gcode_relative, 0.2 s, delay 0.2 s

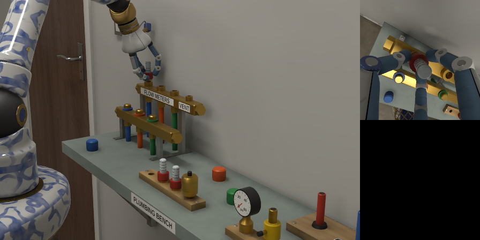R 669 52 204, 36 -16 -92, -40 -92 0, 24, tips 0 -23 146, 18 8 147, -15 11 145. Base. Camera -685 -932 541, 81 52 -28, 54 -84 0

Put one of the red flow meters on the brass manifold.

G91 G1 X-0.8 Y0.4 Z0.1 A-7.1 B4.2 C19.6 S31.0
M100 (thumb) 0.0 -1.4 -0.1
M100 (index) 2.1 1.3 0.1
M100 (middle) -2.9 1.1 1.1
